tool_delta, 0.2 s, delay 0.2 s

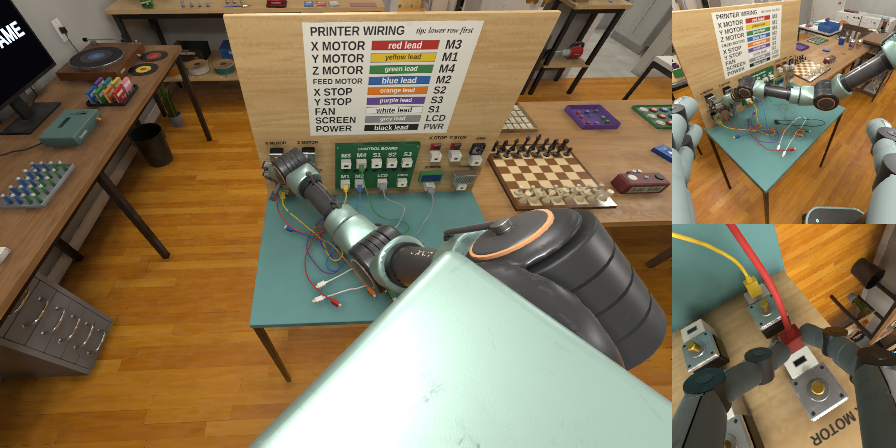R -173 635 684, -29 73 62, -88 -45 12, 20, tips 0 -4 142, 12 19 148, -12 47 149. L -351 192 113, 70 29 65, 68 0 -73, 126, tips 0 75 145, 12 -74 147, -12 -74 147. Base. Camera 809, 0 78 62, 100 0 0

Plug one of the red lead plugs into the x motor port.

R498503501499498501485t500519488i500467484 L500501500 B500500500
